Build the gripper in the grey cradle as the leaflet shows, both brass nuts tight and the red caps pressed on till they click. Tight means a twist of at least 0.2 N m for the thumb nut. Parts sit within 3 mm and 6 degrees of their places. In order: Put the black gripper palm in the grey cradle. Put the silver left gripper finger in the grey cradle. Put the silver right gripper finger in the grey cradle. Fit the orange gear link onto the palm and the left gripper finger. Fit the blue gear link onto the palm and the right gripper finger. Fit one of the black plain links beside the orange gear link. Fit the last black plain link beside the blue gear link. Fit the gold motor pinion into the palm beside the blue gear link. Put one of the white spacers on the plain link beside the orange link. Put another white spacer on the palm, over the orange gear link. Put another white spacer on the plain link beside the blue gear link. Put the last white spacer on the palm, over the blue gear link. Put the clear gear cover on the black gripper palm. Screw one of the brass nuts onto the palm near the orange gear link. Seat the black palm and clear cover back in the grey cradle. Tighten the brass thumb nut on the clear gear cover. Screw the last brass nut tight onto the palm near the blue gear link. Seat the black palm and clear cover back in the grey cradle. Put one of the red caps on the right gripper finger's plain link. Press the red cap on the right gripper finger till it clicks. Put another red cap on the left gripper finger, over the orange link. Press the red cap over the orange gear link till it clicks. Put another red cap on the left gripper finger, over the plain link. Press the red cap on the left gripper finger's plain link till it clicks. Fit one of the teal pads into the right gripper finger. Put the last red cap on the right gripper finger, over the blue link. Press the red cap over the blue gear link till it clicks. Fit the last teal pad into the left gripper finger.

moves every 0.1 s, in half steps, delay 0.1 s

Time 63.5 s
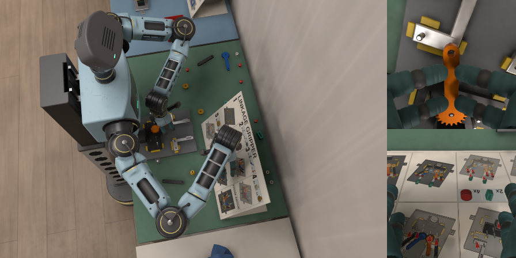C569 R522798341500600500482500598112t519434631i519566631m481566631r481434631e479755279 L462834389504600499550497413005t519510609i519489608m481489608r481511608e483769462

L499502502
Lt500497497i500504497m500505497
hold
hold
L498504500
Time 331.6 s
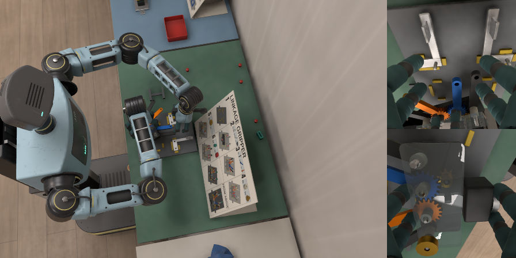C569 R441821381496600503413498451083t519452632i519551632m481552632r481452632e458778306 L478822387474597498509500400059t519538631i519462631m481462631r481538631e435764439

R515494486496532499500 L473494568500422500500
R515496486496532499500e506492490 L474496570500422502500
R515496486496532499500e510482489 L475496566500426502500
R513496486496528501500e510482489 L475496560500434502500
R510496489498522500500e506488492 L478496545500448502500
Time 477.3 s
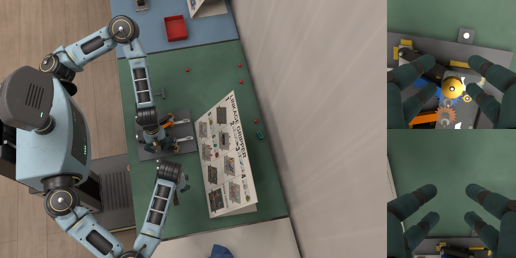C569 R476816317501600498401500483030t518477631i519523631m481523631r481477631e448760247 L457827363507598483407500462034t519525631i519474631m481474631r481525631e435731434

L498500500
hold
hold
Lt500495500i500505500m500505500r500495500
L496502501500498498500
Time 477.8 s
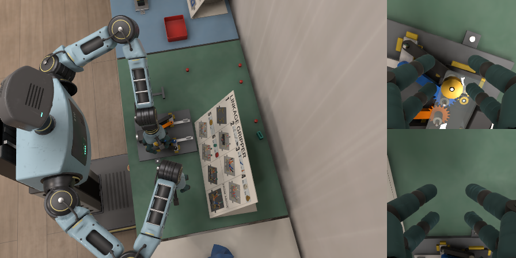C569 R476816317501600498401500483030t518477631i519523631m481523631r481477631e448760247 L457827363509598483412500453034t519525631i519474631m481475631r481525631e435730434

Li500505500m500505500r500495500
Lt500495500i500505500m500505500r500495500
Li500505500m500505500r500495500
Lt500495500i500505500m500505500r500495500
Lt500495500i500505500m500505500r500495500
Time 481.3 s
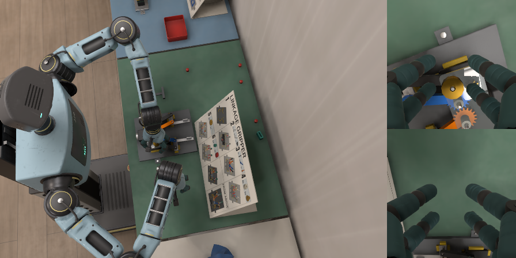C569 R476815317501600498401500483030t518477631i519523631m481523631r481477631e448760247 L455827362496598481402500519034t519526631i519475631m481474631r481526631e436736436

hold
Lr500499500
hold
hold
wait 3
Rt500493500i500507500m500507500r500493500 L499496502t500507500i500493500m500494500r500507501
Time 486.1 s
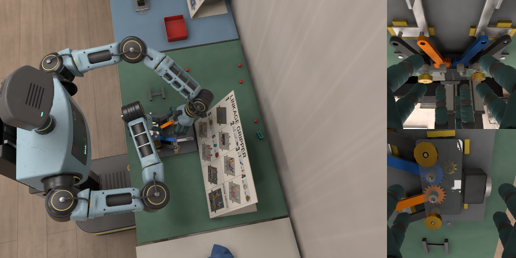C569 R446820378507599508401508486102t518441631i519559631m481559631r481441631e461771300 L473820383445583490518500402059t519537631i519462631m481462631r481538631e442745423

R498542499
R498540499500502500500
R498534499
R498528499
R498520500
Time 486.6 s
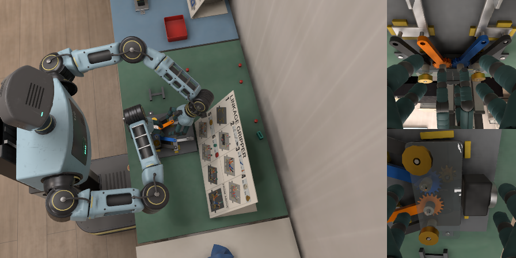C569 R446827378507599508401508487102t518441631i519559631m481559631r481441631e460774299 L473820383445583490518500402059t519537631i519462631m481462631r481538631e442745423

R498514499
hold
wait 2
R500500500
hold
hold
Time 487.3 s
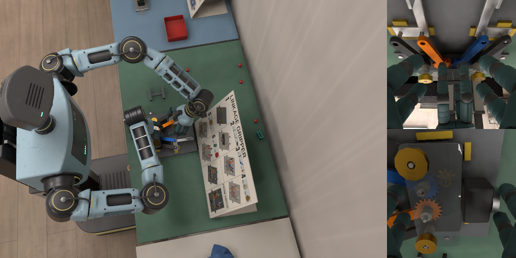C569 R445830378507599508401508487102t518441631i519559631m481559631r481441631e460775299 L473820383445583490518500402059t519537631i519462631m481462631r481538631e442745423

Rt500505500m500494500r500506500
Rt500511500m500487500r500512500
R498498499t500511500m500499500
Rt500500501i500495501m500496501r500502501
Rt500507502i500478503m500482503r500515502
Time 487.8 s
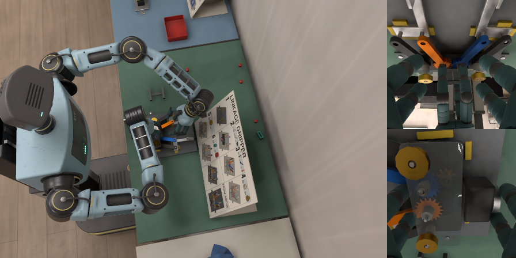C569 R446830378507599508401508487094t518450631i519560631m481555631r481450631e460775299 L473820383445583490518500402059t519537631i519462631m481462631r481538631e442745423

Rt500518501i500462501m500464500r500531500
Rt500526499i500458499m500458497r500540496
Rt500522499i500461497m500460496
hold
hold
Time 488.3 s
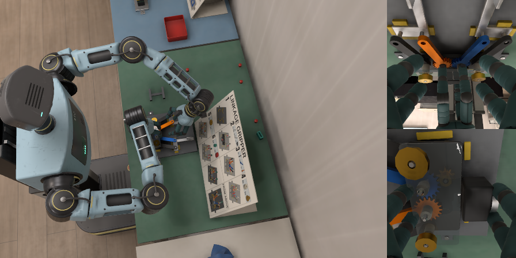C569 R445830378506600508401507487083t518452632i519551633m481550632r481452632e460775299 L473820383445583490518500402059t519537631i519462631m481462631r481538631e442745423

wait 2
R498500499
R498498500
R498496499
R498494499500498502500
R498492499501498504500
R500490498501496506500
R500490498501496506500
R499490496499496506500
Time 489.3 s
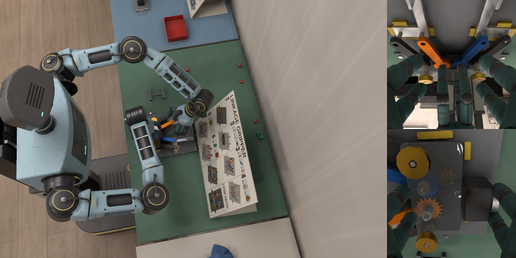C569 R445829377504600508401505486085t518450632i519551633m481551632r481450632e460775299 L473820383445583490518500402059t519537631i519462631m481462631r481538631e442745423

R497490497499496506500
R498488499500496508500
R498490499
R500488498501496504500
R498490499
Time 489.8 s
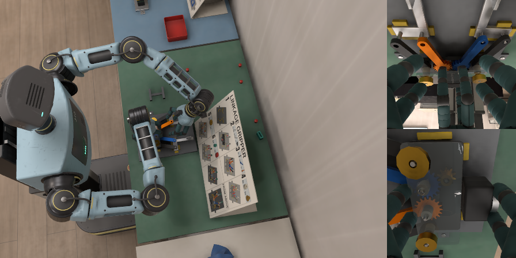C569 R445828377499600508401501484085t518450632i519551633m481551632r481450632e460775298 L473820383445583490518500402059t519537631i519462631m481462631r481538631e442744423

R498492499500498502500
hold
hold
hold
L496500507501496496500
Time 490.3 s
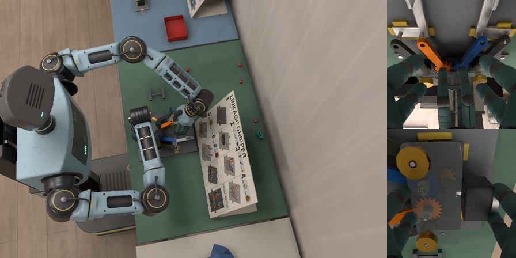C569 R445827377497600508402499482085t518450632i519551633m481551632r481450632e460775297 L473820383445583490518500402059t519537631i519462631m481462631r481538631e442744423

L496502517502492491500
L494504532503484487500
L492506545503478481500
L490508554506472476500
L491510556508470473500e462480579
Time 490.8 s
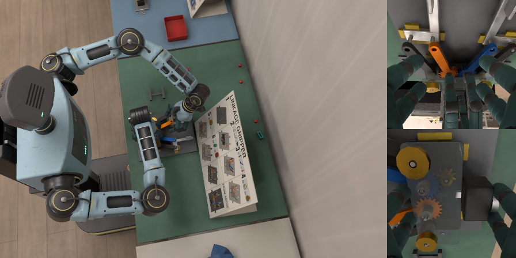C569 R445827377497600508402499482085t518450632i519551633m481551632r481450632e460775297 L473821388452587487527500404059t519537631i519462631m481462631r481538631e439742430

L490512550510470473500e460484574
L490516542510472473500e462492565
L491520531512476472500e469498551
L491526521512480474500
L490530511513484476500
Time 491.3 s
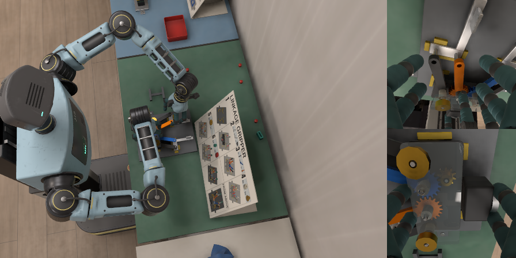C569 R445827377497600508402499483085t518450632i519551633m481551632r481450632e460775297 L472824397472595486545500411059t519537631i519462631m481462631r481538631e432738444

L491534506509488479500e491506515
L492532502507494486500e495516512
L496528499e498524509
L498522499e504526501
L498516499
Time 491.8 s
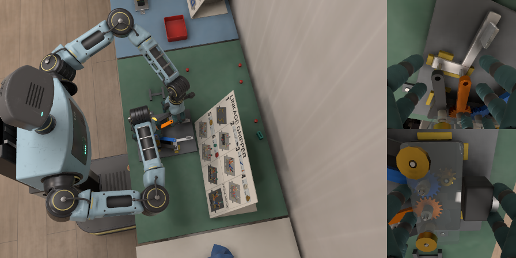C569 R445827377497600508402499482085t518450632i519551633m481551632r481450632e460775297 L471831398483598490550500413059t519537631i519462631m481462631r481538631e429739448

hold
hold
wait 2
Lt500495500i500505500m500505500r500495500
L498500499502498500500
Lt500495500m500505500r500495500
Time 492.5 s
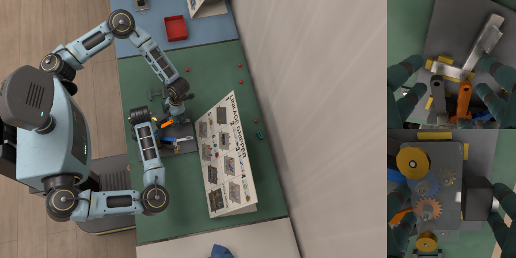C569 R445827377497600508402499483085t518450632i519551633m481551632r481450632e460775297 L471833398483598490550500413058t519537632i519463631m481463631r481537631e430741448

Lt500496500i500505500m500505500r500495500
Rt500524500i500462497m500461496r500540496 Lt500493499i500510499m500509499r500491499
Lt500498500i500503500m500503500r500498500
Rt500521499i500462496m500461495
Lt500502500r500498500
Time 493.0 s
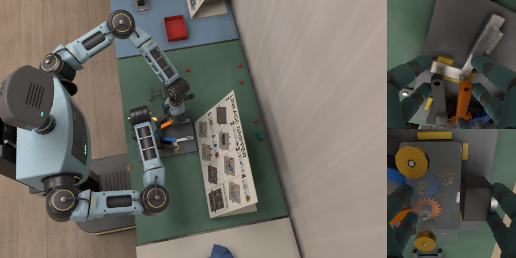C569 R445827377497600508402499482082t518452632i519550633m481549633r481452632e460775297 L471833398484598491551500414041t519529631i519471631m481470631r481531631e430741448

hold
hold
Rt500521500 Lr500496499
hold
L498498500r500495499
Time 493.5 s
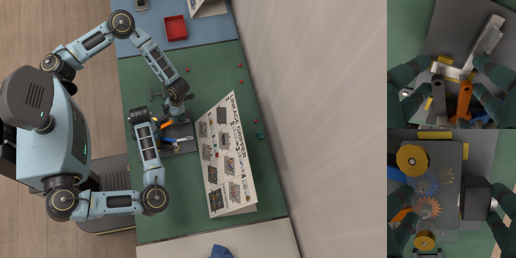C569 R445827377498600508402499482082t518452632i519550633m481549632r481451632e460775297 L471833398484598491551500414043t519530631i519470631m481470631r481533632e430741448

hold
R496508499t500500499i500512499m500513500r500489499 Lm500501500r500498500
R491508498t500488499i500529501m500531502r500474499 Lm500503500
Rt500487499r500470498 Lr500501500
Rt500490499r500473497
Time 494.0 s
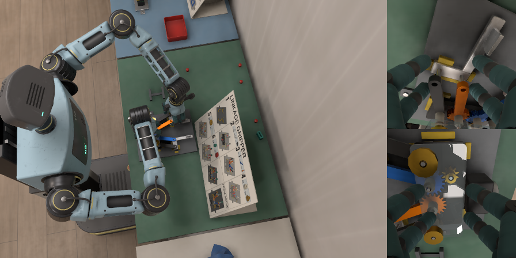C569 R446826377498600509402500482051t518462632i519529632m481529631r481469632e460774297 L471833398484598491551500414043t519530631i519470631m481468631r481529631e430741448

Rt500497499i500507499r500485497 Lm500503499
Rr500501500
Rt500501500r500507502 Lm500504499
Rr500508502
hold
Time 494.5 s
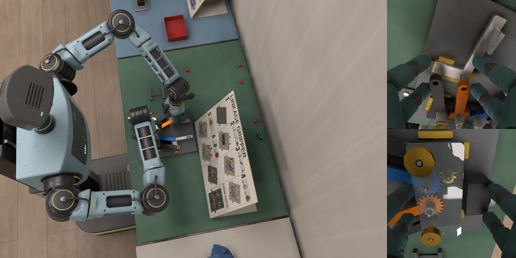C569 R446827377498600508402499482077t518453631i519546631m481546631r481449630e460775297 L471833398484598491551500414043t519530631i519470631m481468631r481530631e430741448

Rr500503500 Lm500505500
Rt500500501i500502500m500502500r500499500 Lt500499500i500501500m500503500r500499500
R499496496t500489500i500513500m500513500r500488500 Lt500497499i500505499m500505499r500496499
R501490494 Lt500493498i500512497m500511498r500489498
R502480491t500491500 Lt500489497i500518495m500519496r500482496
R503470489 Lm500518496
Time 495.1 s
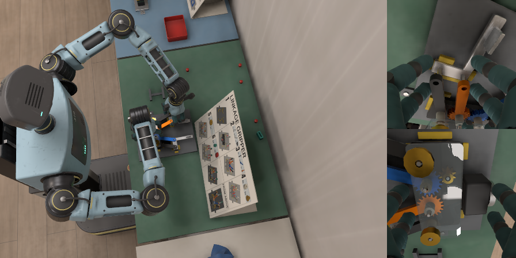C569 R445827377498600508402499482094t518444631i519554631m481555632r481445631e460774297 L471833398484598491551500414036t519527630i519475631m481469631r481529631e430741448

R503464489 Lt500505502i500491502m500502500r500500501
R503462489 Lm500502500
R502464491 Lm500503500
R502470491 Li500494501
R502478491 Lm500505500
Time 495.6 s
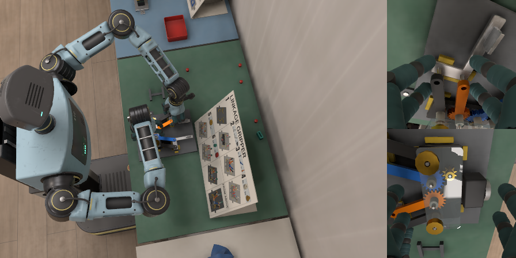C569 R446820375498600508402499482101t518441631i519558631m481559631r481441631e462772296 L471833398484598491551500414037t519528631i519474631m481469631r481530632e430741448

hold
Lm500505499r500498499
Lm500506499
Lr500497499
hold
Lm500506499
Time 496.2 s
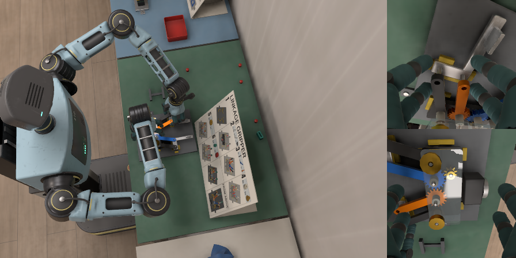C569 R447818374497600508402499482101t518441631i519558631m481559631r481441631e462771295 L471833398484598491551500414040t519528631i519472631m481470632r481530631e430741448

Lm500507499
Lm500507498r500496500
hold
R498502499500500498500 Lm500507498
R493512504499500496500 Lm500508498
R490526511498500492500 Lr500495499
R487538515498500490500
R487546515499502488500
R488546511 Lm500508499
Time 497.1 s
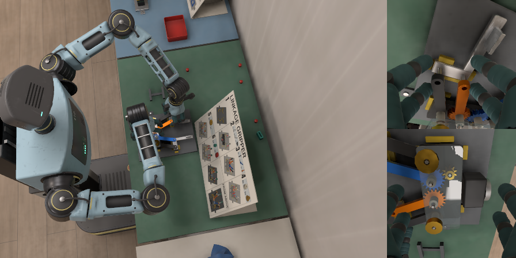C569 R446822376501600507402502482101t518441631i519558631m481559631r481441631e461772297 L471833398484598491551500414040t519528631i519472631m481471631r481529631e430741448

R493542504 Lr500494499
R496534501500500498500 Lm500509499
R498526499
R498520499
R500514498 Lm500509498
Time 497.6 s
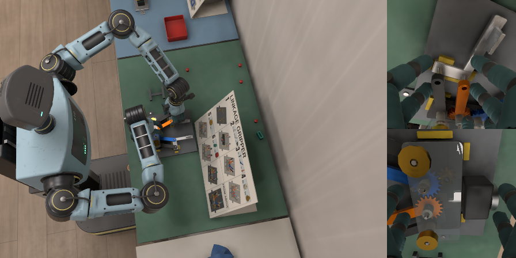C569 R445829378504600506402505483101t518441631i519558631m481559631r481441631e460774300 L471833398484598491551500414040t519528631i519472631m481471631r481529631e430741448

Lr500493499
hold
Lm500510498
Lr500493498
hold
Lr500492498
Rt500507500r500507500
Rt500511500r500512500
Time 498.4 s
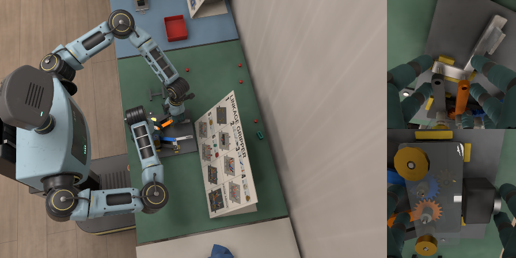C569 R445831377504600506402505483102t518441631i519560631m481560631r481441631e460775299 L471833398484598491551500414040t519528631i519472631m481471631r481529631e430741448

Rt500511500r500512500
Rt500500501i500493502m500493502r500503501 Lm500511498
Rt500507502i500477503m500478503r500515502 Lr500491499
Rt500517501i500461501m500462501r500529500 Lm500511497
Rt500524500i500455498m500456498r500538497
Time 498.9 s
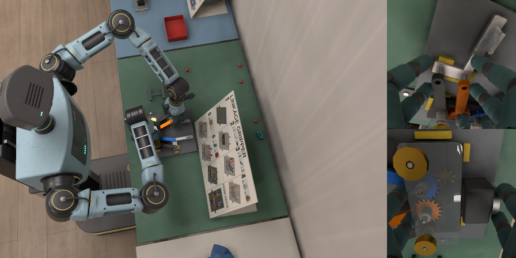C569 R445831377504600506402505483092t518449632i519557632m481557632r481451632e460775299 L471833398484598491551500414040t519528631i519472631m481471631r481529631e430741448

R501500498t500525498i500455496m500456496r500539495
Ri500459495m500459495r500539494
hold
Lm500510498r500491498
L500498498500500500500
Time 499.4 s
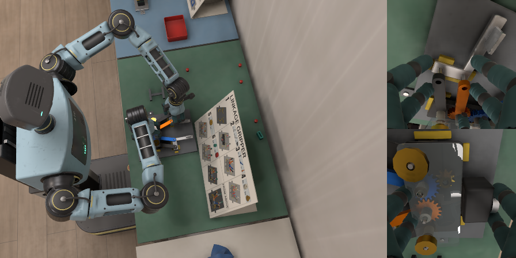C569 R445830377502600506402503483081t518453632i519551632m481551633r481453633e460775299 L471833398484598491551500414040t519528631i519472631m481472631r481529631e430741448

hold
Lr500490498
hold
hold
Lt500507500i500493500m500502499r500497499
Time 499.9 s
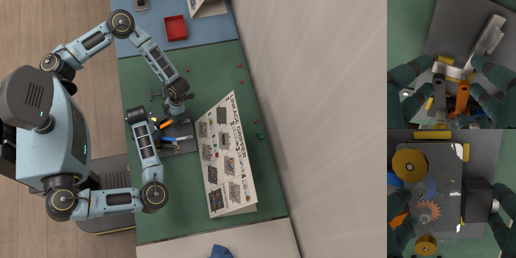C569 R445831377502600506402503483081t518453632i519551632m481550633r481453633e460775299 L471833398484598490551500414040t519528631i519472631m481472631r481529631e430741448

Lt500508500i500492500m500500499r500499499
Lm500498500r500500499
Lm500497500r500501500
Lm500494501r500502500
Lm500494501
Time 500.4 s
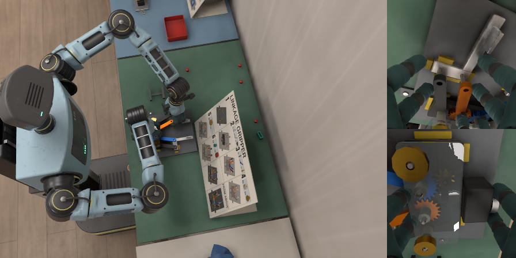C569 R445831377502600506402503482081t518454632i519551632m481550633r481453633e460775300 L471833398484598491551500414055t519536631i519465631m481470630r481532631e430741448

Lm500494500r500502500
Lr500502500
Lm500498500r500502500
L497496497r500502500
hold
hold
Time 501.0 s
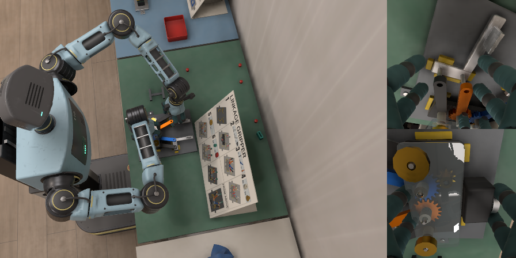C569 R445831377503600506402504483082t518453632i519551632m481551632r481453633e460775300 L471833398484598491551500414055t519536631i519464631m481464631r481534631e430741448

hold
hold
L500498498
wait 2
R498500499501498498500 L498498499
hold
R498500499501496498500
hold
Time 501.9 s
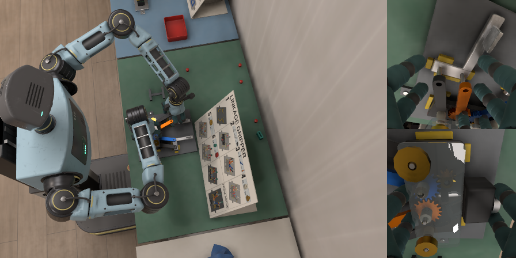C569 R445831377503600506402504482084t518452631i519552632m481551632r481451632e460775300 L471832398484598491551500414055t519536631i519464631m481464631r481535631e430741448

R500500498500496498500
hold
hold
R499500496501500498500
hold
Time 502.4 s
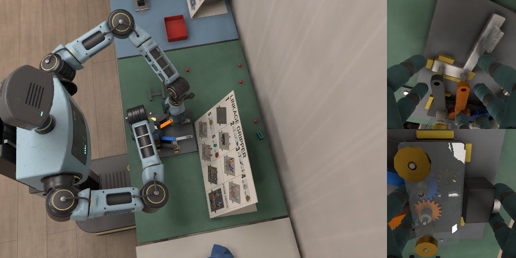C569 R445831378502600505402503480084t518452631i519552632m481552632r481451632e460775300 L471832398484598491551500414055t519536631i519464631m481464631r481535631e430741448

hold
R500500498
hold
R501500498500500498500
R501500498500500500500
hold
R501500498500500500500
R501500498500500500500
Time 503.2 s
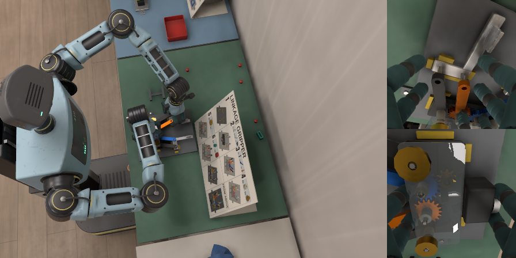C569 R445831378501600505402502481084t518452631i519552632m481552632r481451632e460775300 L471832398484598491551500414055t519536631i519464631m481464631r481535631e430741448

hold
R500502498500498502500
hold
R500502498500500502500
hold
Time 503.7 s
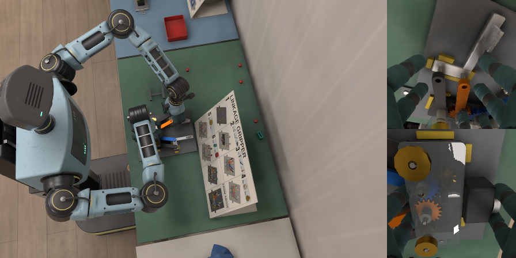C569 R445831378500600504402501480084t518452631i519552632m481552632r481451632e460775300 L471832398484598491551500414055t519536631i519464631m481464631r481535631e430741448

R500502498500500502500
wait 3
L498500499501500498500t500495500i500505500m500505500r500495500
L497500497502500493500
L495502497506498490500t500495500i500505500m500505500
L493504498507498488500t500495500i500505500m500505500r500495500e499500502
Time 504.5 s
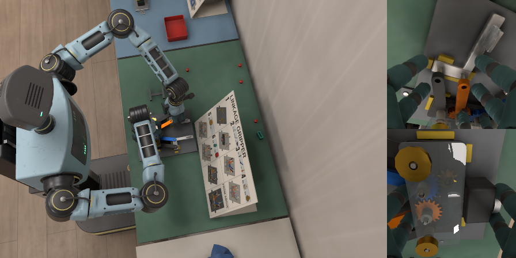C569 R445831378500600504402501481086t518451631i519553632m481552632r481450632e460775300 L471832398485598491551500414049t519533631i519467631m481467631r481532631e430741448

L493504498507498488500t500497500
L495502497506498490500t500490498i500515497m500516497r500485497e496506507
L495502497504498493500t500484495i500525492m500526492r500474492
Lt500501500i500499500m500502500r500498500
hold
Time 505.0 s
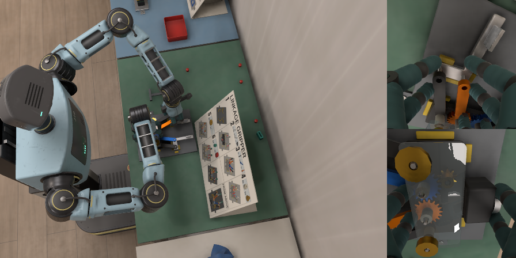C569 R445831378499600504402500481086t518451631i519553632m481552632r481450632e460775300 L470833398492600495552500415023t519521629i519482629m481472631r481528631e429740449

Li500486504r500499501
hold
Lr500496500
hold
Lm500503499
Lr500495499
hold
Lm500504499r500494499
Lm500504500
Lr500494499
Lm500505500
Lr500493499
R500500498500500502500 Lm500505499
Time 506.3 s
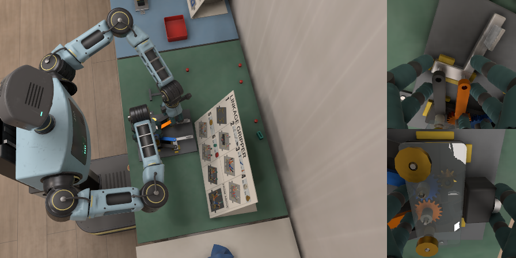C569 R445831378499600504402500481086t518451631i519553632m481552632r481450632e460775300 L470833398493600496552500415039t519528631i519473631m481471631r481529631e429741449

Lm500505499
R500502498t500525499 L498500499r500492499
R500502498500500502500 L498502499m500505499
R500502498501500504500
L498504499m500506499
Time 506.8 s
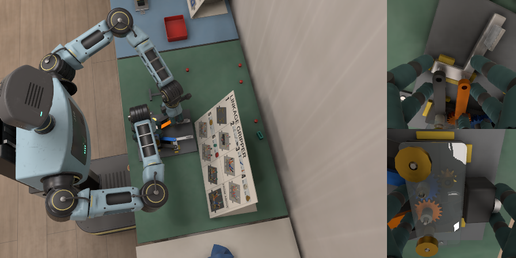C569 R445831378499600503402500480086t518451631i519553632m481552632r481450632e460775301 L470833398493600496552500415039t519528631i519473631m481472631r481529631e429741449

R500502498499500506500 Lr500491498
L498504499
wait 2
Lr500491498
Lm500507498
hold
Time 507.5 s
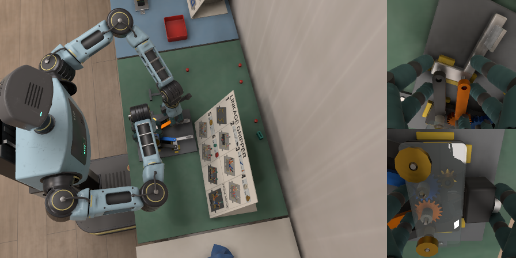C569 R445831378499600502402499480086t518451631i519553632m481552632r481450632e460775301 L470834398493600495552500415039t519528631i519473631m481472631r481528631e429741449

hold
L498502499t500505500i500494500m500501499r500497499
Lm500500499
Lm500499499r500498499
Lt500502500m500499500r500498500
R501504498501502506500 Lm500498500r500499500
Lm500497501r500499500
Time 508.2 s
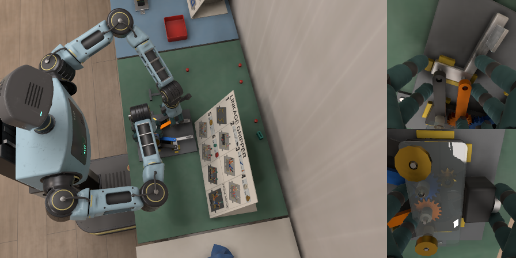C569 R445831378498600502402499480086t519451631i519553632m481552632r481454632e460775301 L470834398493600495552500415049t519532631i519467631m481470630r481530631e429741449

Lr500499500
Rm500460495r500536494 L502498500r500499500
Rm500459495r500537494 L502496500r500501500
L500494500m500499500
L500494498r500501500
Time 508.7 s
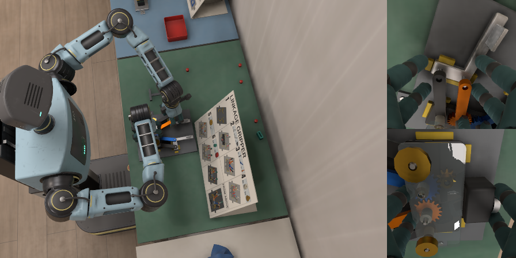C569 R445831378498600502402499481083t518453631i519552632m481552632r481453632e460775301 L470834398493600496552500415050t519533631i519467631m481468631r481531631e429741449

Lr500501500
L500496498r500501500
hold
R500502498 Lr500501500
hold
hold
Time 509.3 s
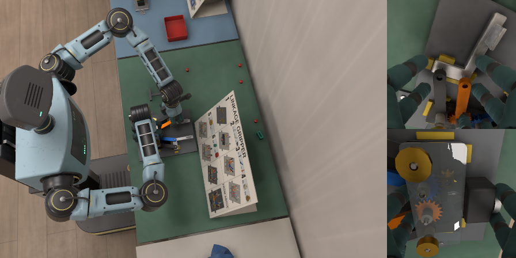C569 R446831378498600502402499481085t518452631i519553632m481553632r481451632e460775301 L470833398493600496552500415050t519533631i519467631m481467631r481532631e429741449

hold
L500500498
hold
hold
hold
R498500499
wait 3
R496500499 L500498498
hold
hold
Rt500520499i500460496m500461496r500536495 L500500498
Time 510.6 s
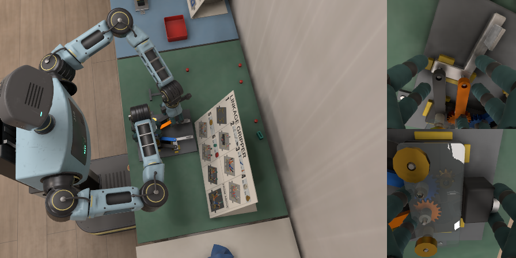C569 R445831378498600502402498481081t518455631i519551632m481551632r481454632e460775301 L470833398493600496552500415050t519533631i519467631m481467631r481532631e429741449

Rt500522499m500460496r500537495
R498502499i500459495
hold
hold
hold
